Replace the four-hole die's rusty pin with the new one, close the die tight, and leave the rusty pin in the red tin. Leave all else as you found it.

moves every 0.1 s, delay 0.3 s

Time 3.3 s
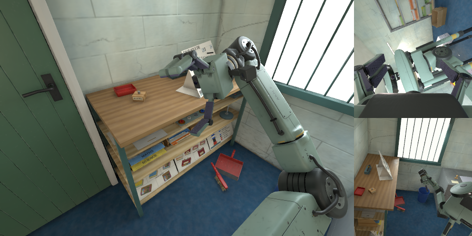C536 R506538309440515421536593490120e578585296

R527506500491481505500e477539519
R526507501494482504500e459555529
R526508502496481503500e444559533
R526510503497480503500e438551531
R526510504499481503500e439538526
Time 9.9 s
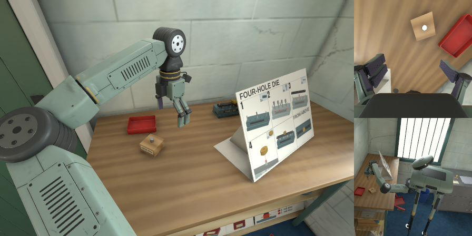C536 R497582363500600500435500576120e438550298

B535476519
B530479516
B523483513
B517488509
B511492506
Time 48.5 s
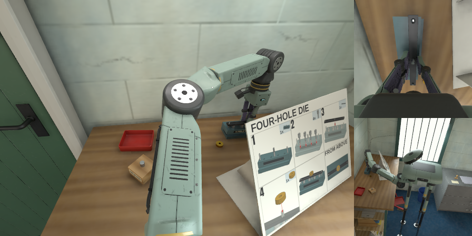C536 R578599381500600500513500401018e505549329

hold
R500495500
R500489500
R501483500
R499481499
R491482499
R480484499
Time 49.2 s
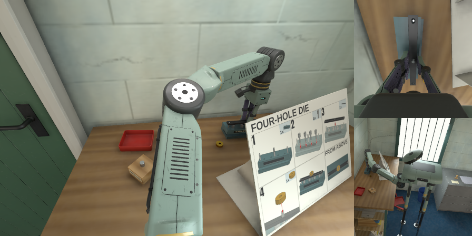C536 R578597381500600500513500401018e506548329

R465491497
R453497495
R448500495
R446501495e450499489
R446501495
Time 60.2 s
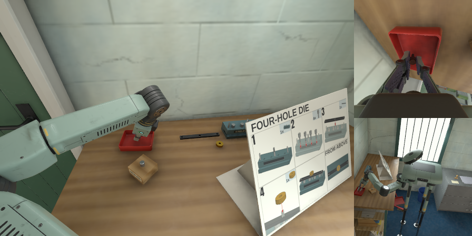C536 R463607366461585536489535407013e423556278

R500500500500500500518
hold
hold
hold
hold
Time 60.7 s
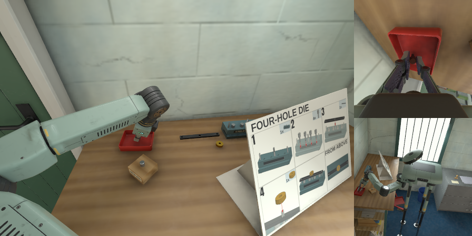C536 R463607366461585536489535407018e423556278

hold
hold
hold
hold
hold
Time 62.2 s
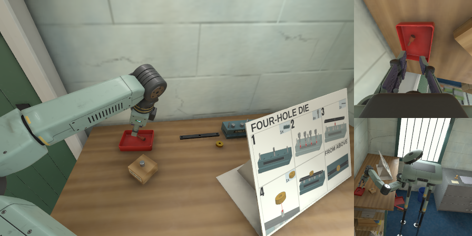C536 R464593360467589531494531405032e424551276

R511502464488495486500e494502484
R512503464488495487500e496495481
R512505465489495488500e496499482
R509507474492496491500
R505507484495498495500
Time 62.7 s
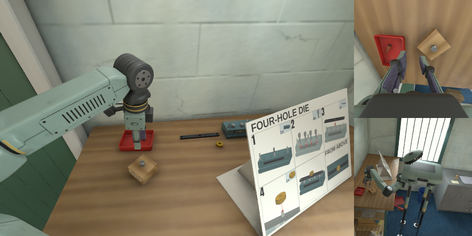C536 R470592342489599510508511401031e421553269

R503505492
R501502497
hold
hold
hold
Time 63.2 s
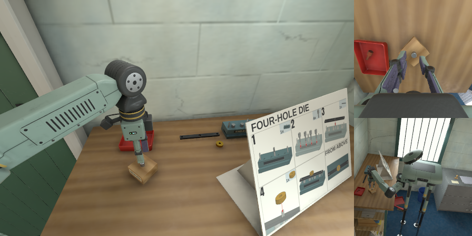C536 R474594331500600500513500401032e419553262

R500505499
R499510498
R499516498
R499520498
R500518499
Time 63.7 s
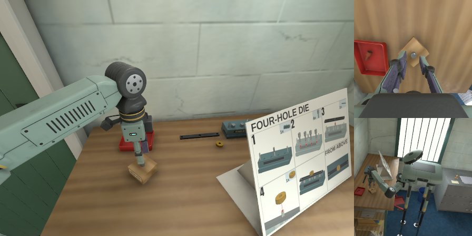C536 R474596331500600500513500401032e419554262

R500512500
R500506500
hold
R500500500
R500500500500500500468
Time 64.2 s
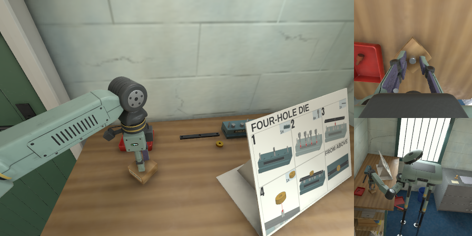C536 R474604331500600500513500401032e418557261

hold
hold
hold
hold
hold
hold
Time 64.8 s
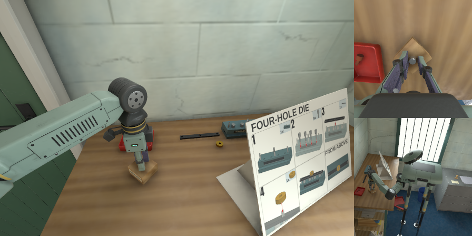C536 R474604330500600500513500401019e417558261

hold
hold
hold
R500494500
R500487500
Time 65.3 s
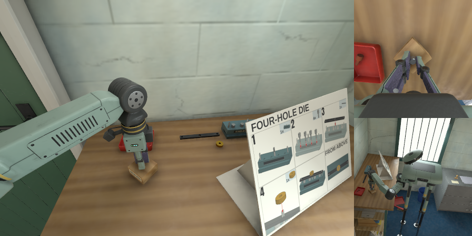C536 R474604330500600500513500401014e417558261

R500481500
R502477501
R508475503
R518475506e509486517
R531482511
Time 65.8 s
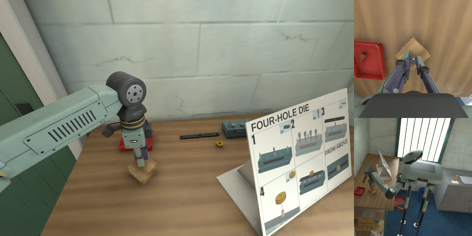C536 R474599330500600500513500401013e418555261

R542491515
R548497517
R550499518
R549500517e525489539
R549500517e527492539
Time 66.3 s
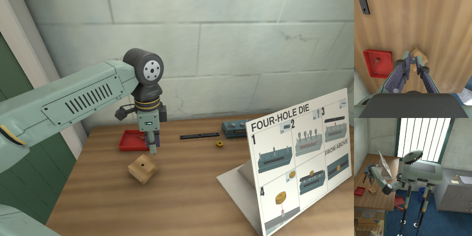C536 R486589335500600500513500401013e425546272

R550500518
R549500518e532500539
R549500517e532509541
R548501517e535506537
R548500517e539499530
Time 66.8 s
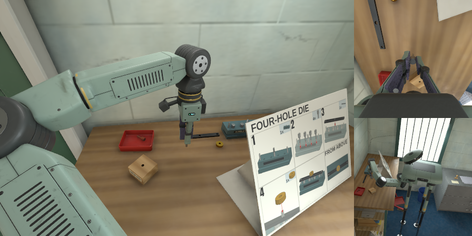C536 R514589345499600499513499401013e440540294

R549500517e542497527
R549500518e543498524
R549500518e544500522
R548500518
R549500518
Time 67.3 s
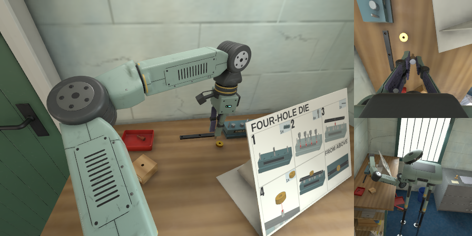C536 R540589354499600499513499401013e461541314

R548500520
R545501522
R539501528
R531502532
R522505533
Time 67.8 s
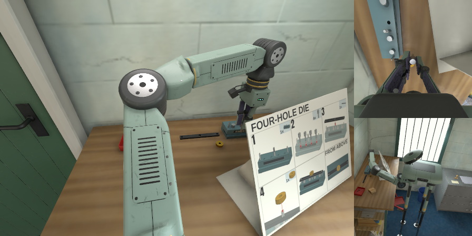C536 R567588364499600499513499401013e488541324

R512508529
R505509519
R501510508
R499507503
R498503501
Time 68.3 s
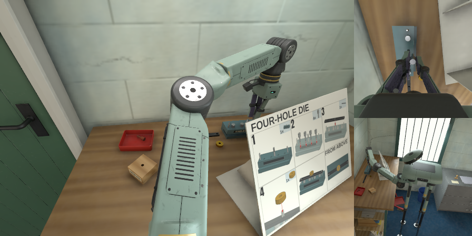C536 R583590380499600499513499401013e512547328

hold
hold
hold
hold
hold
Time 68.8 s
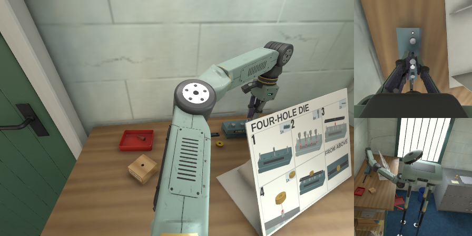C536 R583593382500600500513500401013e512549328

R500502500
R499505500
R499508500
R500510500
R501512500
R500514500
R500514500
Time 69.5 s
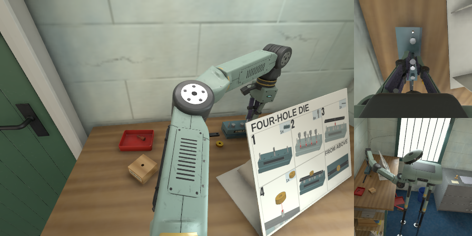C536 R583596381500600500513500401013e511549329

R500511500
R500506500
hold
hold
R500501500500500500518
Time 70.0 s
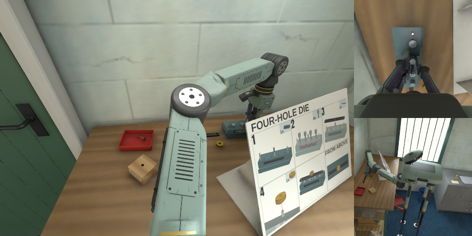C536 R583603381500600500513500401013e510552330

hold
hold
hold
hold
hold
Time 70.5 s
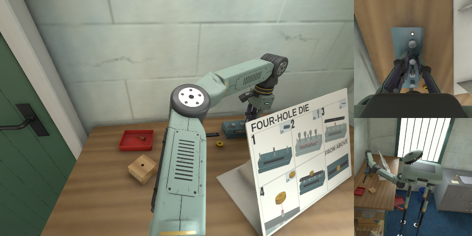C536 R583603381500600500513500401024e510552330

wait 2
R500493501
R499485501
R499473499
R496467499
R484473498
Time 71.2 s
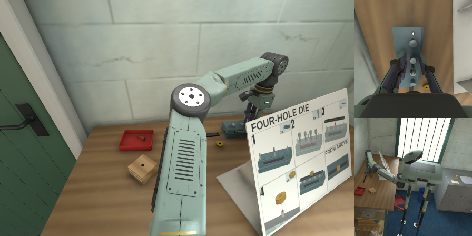C536 R583601382500600500513500401032e510552330

R469485497
R455495497
R448499495
R444501494e446498493
R444501495
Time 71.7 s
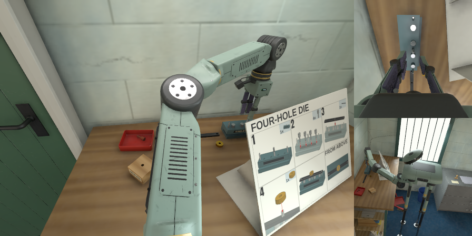C536 R573588381500600500513500401032e505545327

R444501495
R446502495
R451507495
R460514496
R473526498
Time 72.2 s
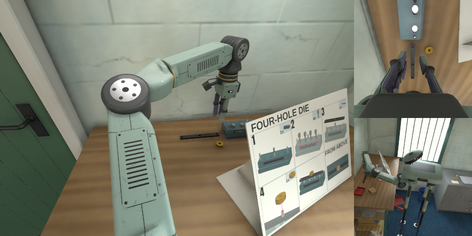C536 R543589378500600501513501401032e476543322

R487535499
R496532500
R499521500
R499510500
hold
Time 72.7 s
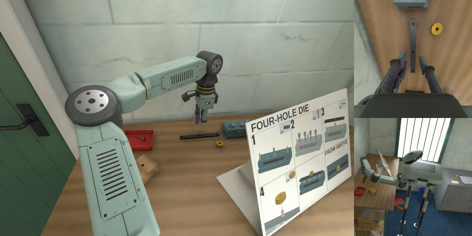C536 R528601376500600500513500401032e460547317

hold
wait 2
R501504500
R501509500
R500515500
R500518500
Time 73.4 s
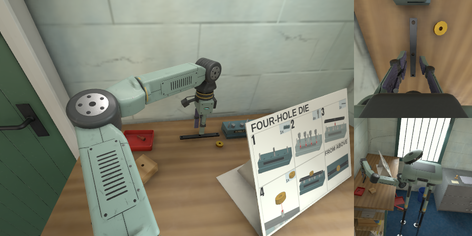C536 R528605376500600500513500401032e459550317

R500516500
R500511499e498508502
R500505499
R500501500
hold
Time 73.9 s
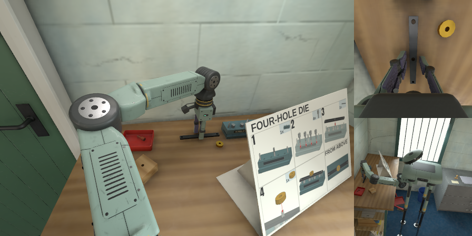C536 R528613376500600500513500401032e459553318

R500500500500500500468
hold
hold
hold
hold
hold
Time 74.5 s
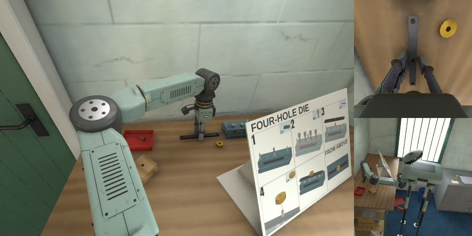C536 R528614376500600500513500401024e458554318

hold
hold
hold
hold
R500493500
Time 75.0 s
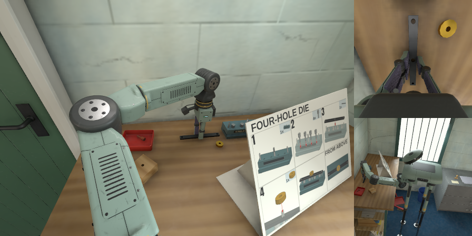C536 R528614376500600500513500401018e458554318

R500483500
R500468500
R501456500
R506452501
R513457501
R528471502
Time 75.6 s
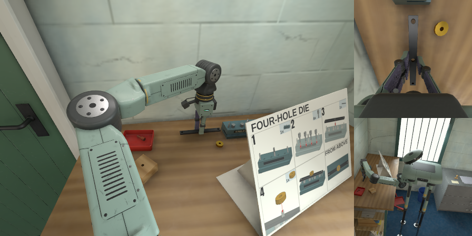C536 R528604376500600500513500401018e459551317

R541487504
R550496505
R555499506
R557500505
R556501505
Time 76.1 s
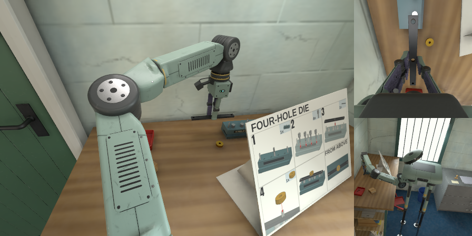C536 R542588377500600499513499401018e471543320

R553501505
R546502505
R531506503
R516509502
R506506502
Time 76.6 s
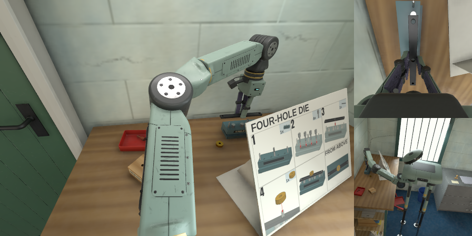C536 R572588380499600499513499401018e499544327

hold
hold
hold
hold
R500502499
R500504499
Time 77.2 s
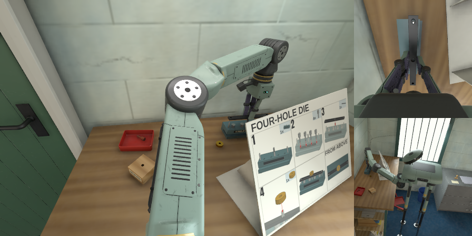C536 R578591381500600500513500401018e507546328

R500507500
R500508500
R500509500
R500509500
R500510500
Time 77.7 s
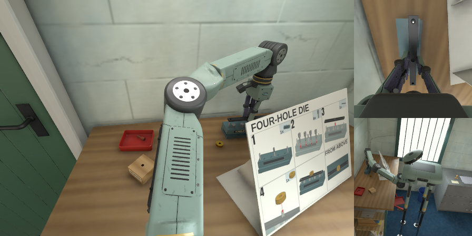C536 R578593381500600500513500401018e507547328

R500509500
R500505500
hold
hold
R500501500500500500514
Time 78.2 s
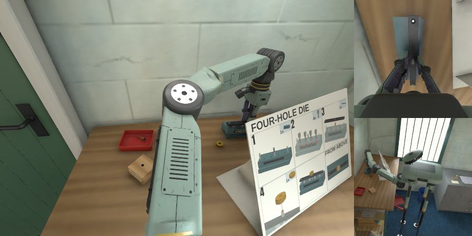C536 R578598381500600500513500401018e505549329

hold
hold
hold
hold
hold
hold
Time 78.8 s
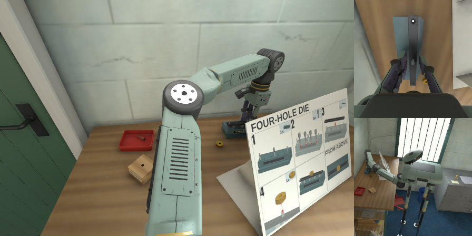C536 R578599381500600500513500401032e505549329

hold
R500494500500500500512
R499487500
R497480498e500495498
R493476495500501500500
R481482489500502500500
R469491482500502500500
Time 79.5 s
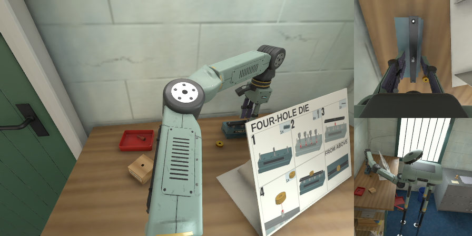C536 R578595381500600500513500401041e506548329

R460498477500502500500
R457502475499503500500
R456505474499504500500
R459509476499504500500
R469519481499503500500
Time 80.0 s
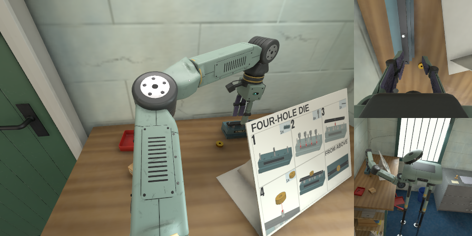C536 R563589372500600501509501400044e491543326

R480527488499503501500
R491524495
R497518498499501500500
R500508499
R499503500
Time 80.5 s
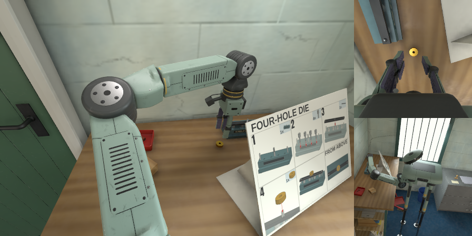C536 R547598363500600501503501400044e468544319

hold
hold
hold
R500506500500501500497
R500514500
R500521500e498512505
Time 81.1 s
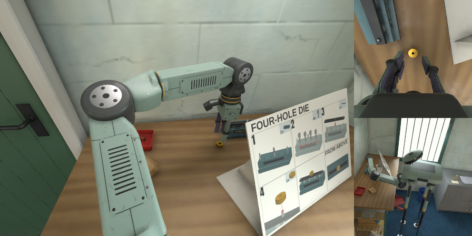C536 R547601362500600500503500400044e467546319

R500523500500501500500
R500521500
R500517500
R500509500
hold
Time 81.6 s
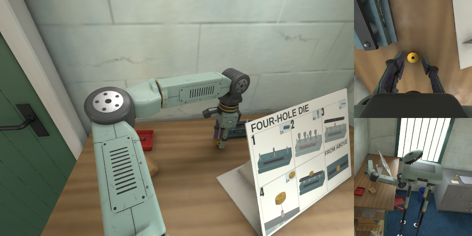C536 R546611362500600500501500400044e466550321

hold
R500500500500500500460
hold
hold
hold
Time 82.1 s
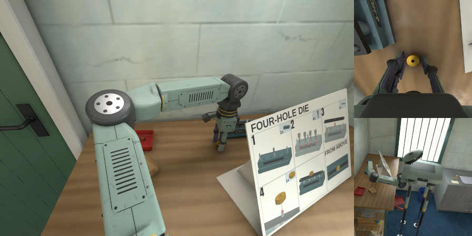C536 R546614362500600500501500400040e466552322

hold
hold
hold
hold
R500493500
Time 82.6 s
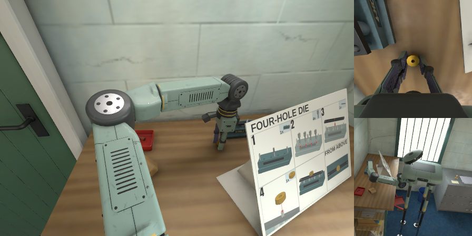C536 R547614362500600500501500400028e466552322

R500485500
R500473500500498500500
R502462501500496500500
R507456504500494500500
R515455508500493500500
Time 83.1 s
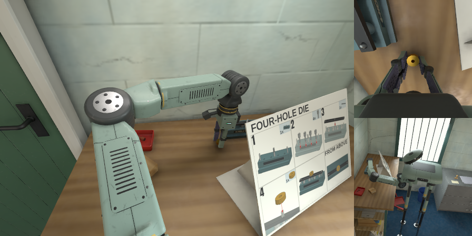C536 R546609362500600500501500400028e466551321

R526468515500494500500
R535482520500495500500
R541493524500496501500
R543499526501496500500
R543503525501496500500
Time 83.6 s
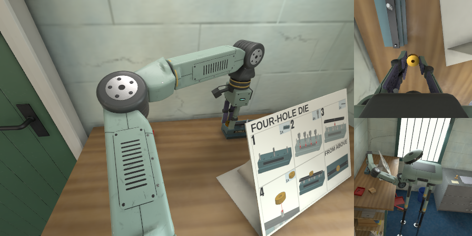C536 R555589367500600500512500401028e476541321

R538505522501497500500
R524507514
R513509508
R505507504
R501503502501499500500
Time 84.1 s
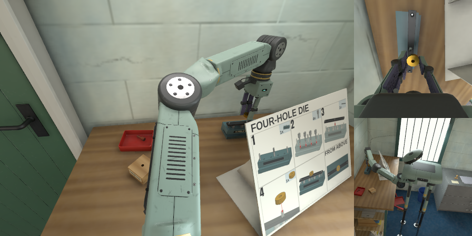C536 R576589380499600499518499402028e503544327

hold
R500500500
hold
hold
hold
R499502500
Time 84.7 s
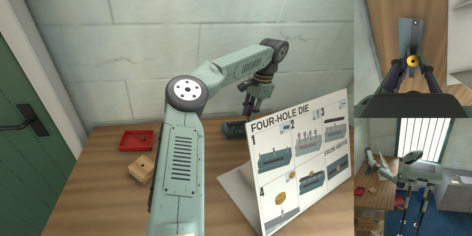C536 R578591381500600500519500402028e507546328

R499505500
R500507500
R500508500
R500508500
R500508500
hold
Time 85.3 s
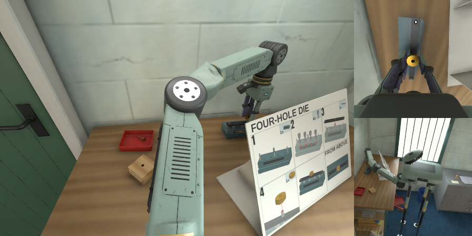C536 R578593381499600500519500402028e507547328

hold
R500502500500512500500
R500502500500525500500
R500502500500538500500
R500502500500548500500
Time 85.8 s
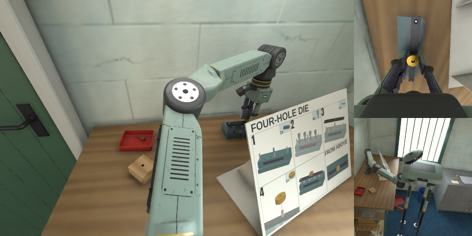C536 R578596381500600500517500402028e506548329

R500502500500551500500
R500502500500552500500
R500502500499553500500
R500502500499554500500
R500502499500552500500
